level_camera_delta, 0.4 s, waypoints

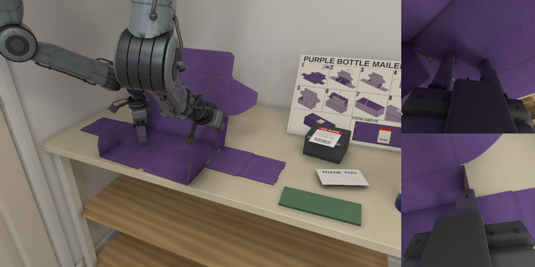R 49 471 927, 42 63 65, 85 -2 -53, 2. L -239 552 1019, 0 100 0, 27 0 -96, 50. Base. Camera 567, -2 47 88, 100 3 0

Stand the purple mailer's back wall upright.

R483519471527503484498 L500506498500500500501 B500500500
